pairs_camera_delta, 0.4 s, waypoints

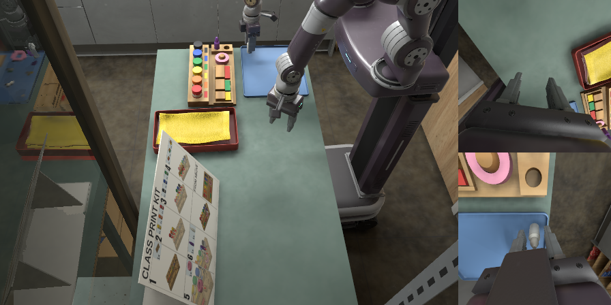R 86 -444 1648, -1 59 81, -21 -79 57, 39. L 162 -93 1238, 1 59 81, -84 -44 33, 50. Base. Camera 1120, 0 -58 -81

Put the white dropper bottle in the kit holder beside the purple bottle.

R: position x=+0 y=+0 z=+0 rotation rx=+0.0 ry=+0.1 rz=+0.0 grip=-7 | L: position x=+0 y=+0 z=+0 rotation rx=+0.0 ry=+0.0 rz=+0.0 | base forward=+0 left=+0 turn_left=+0.0
